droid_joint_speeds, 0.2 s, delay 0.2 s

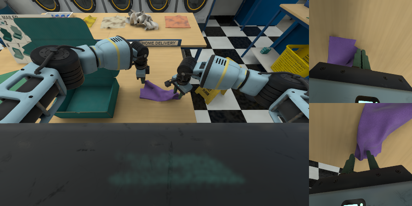R joints 88 30 -89 91 -107 81 -62, 494 -143 37, 1 0 -100, 83 55 1, 36. L joints 101 7 -107 55 -85 72 -44, 588 73 51, 0 1 -100, 100 -2 0, 2. Torso joints 476. Base. Head 0 60. Camera 132 0 560, 50 0 -87, 0 -100 0

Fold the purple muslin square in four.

[0.16, 0.19, 0.10, 0.28, 0.19, 0.22, 0.04, 0.65, 0.04, 0.01, 0.01, 0.06, 0.01, 0.03, 0.04, 1.00, 0.000, 0.000, 0.000, 0.00, 0.00, 0.00]
